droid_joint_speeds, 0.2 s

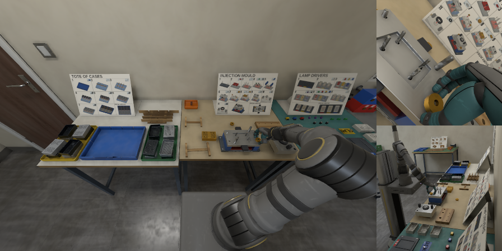R joints 69 21 30 113 35 26 -74, 434 -236 95, -1 -1 -100, 100 3 -1, 34, tips 13 16 105, 20 63 105, 5 62 105. Torso joints 554. Base. Head 0 48. Camera 18 158 674, 67 0 -74, 0 -100 0

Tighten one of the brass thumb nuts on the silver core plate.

[0.01, 0.84, 0.12, -1.13, -0.76, 1.59, -1.27, 0.58, 0.000, 0.000, 0.000, 0.000, 0.000, 0.000, 0.000, 0.000, 0.000, 0.000, 0.000, 0.000, 0.00, 0.00, 0.00]
